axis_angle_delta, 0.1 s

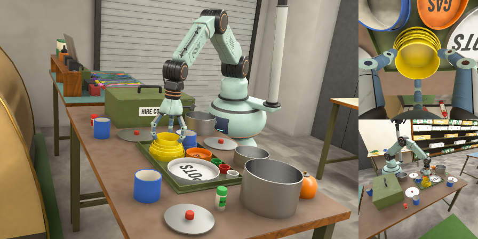R 560 181 86, 2 0 -100, 73 69 2, 92, tips 0 -56 147, 47 25 147, -46 25 147. Base. Camera 1319 1036 490, -66 -70 -28, -74 66 9

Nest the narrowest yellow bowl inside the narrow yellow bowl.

position: 0.0 0.0 -0.8; rotation: 0.34 -0.94 -0.10 0.1; gripper: 7.7; thumb: 0.0 0.9 0.0; index: -1.7 -0.8 -0.2; middle: 1.8 -0.8 -0.2
base: 0.0 0.0 0.0
